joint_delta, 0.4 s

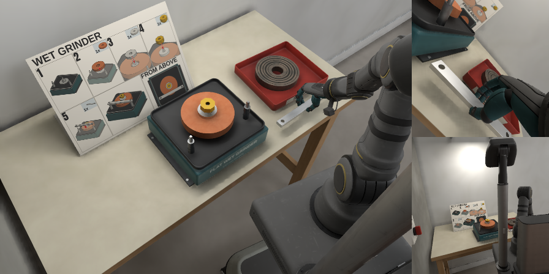R joints 26 10 -11 138 85 32 -126, 392 -123 51, 7 2 -100, 97 24 7, 17, tips 13 24 104, 20 54 105, 5 54 105. Torso joints 504. Base. Camera -126 464 881, 52 -25 -81, -42 -91 2

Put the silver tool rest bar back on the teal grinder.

R500495499501493500507484t502522492i498490497m500490496 B500500500
